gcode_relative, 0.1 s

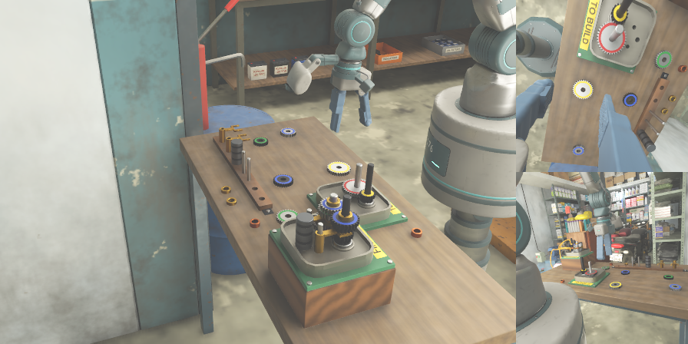R 482 81 959, 10 3 -99, 97 23 10, 73. Base. Camera 846 1301 1567, -11 -85 -51, -99 13 0

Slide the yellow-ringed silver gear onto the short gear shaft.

G91 G1 X1.5 Y-7.5 Z-23.7
